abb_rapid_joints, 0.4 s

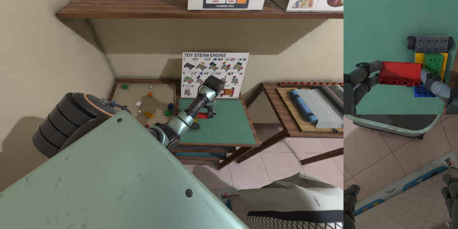R joints -29 11 64 16 -35 -23, 105 -331 521, 0 0 -100, 97 26 -1, 126, tips 0 -75 146, 12 74 147, -12 74 147. L joints 25 -5 86 -5 -111 -50, 543 209 885, -1 0 -100, -64 77 1, 57, tips 0 37 145, 12 -37 147, -12 -37 147. Torso joints 770. Base. Head 44 56. Camera 114 50 1518, 40 39 -83, 69 -72 -1
T_ROB_R: MoveAbsJ [-29.2,11.0,64.2,16.2,-35.4,-22.7], vmax, fine, tool0;
T_ROB_R: g_MoveTo 126.1;
T_ROB_R: Set_thumb [0.0,-75.0,145.6];
T_ROB_R: Set_index [11.5,73.7,146.7];
T_ROB_R: Set_middle [-11.5,73.7,146.7];
T_ROB_L: MoveAbsJ [24.6,-4.5,86.1,-4.6,-110.8,-49.8], vmax, fine, tool0;
T_ROB_L: g_MoveTo 57.2;
T_ROB_L: Set_thumb [0.0,37.0,145.1];
T_ROB_L: Set_index [11.5,-37.1,146.6];
T_ROB_L: Set_middle [-11.5,-37.3,146.5];
Set_torso [769.6];
Set_base [0.0,0.0,0.0];
Set_head [43.9,55.9];

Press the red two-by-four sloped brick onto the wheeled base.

T_ROB_R: MoveAbsJ [-28.6,10.9,63.8,16.0,-36.0,-22.7], vmax, fine, tool0;
T_ROB_R: Set_thumb [0.0,-74.9,145.6];
T_ROB_R: Set_index [11.5,73.6,146.8];
T_ROB_R: Set_middle [-11.5,73.6,146.8];
T_ROB_L: MoveAbsJ [25.6,-4.3,83.8,-4.3,-109.9,-49.6], vmax, fine, tool0;
T_ROB_L: g_MoveTo 42.6;
T_ROB_L: Set_thumb [0.0,7.8,136.4];
T_ROB_L: Set_index [11.5,-13.1,141.6];
T_ROB_L: Set_middle [-11.5,-13.3,141.6];
Set_base [-61.2,-7.9,3.1];
Set_head [43.7,55.9];
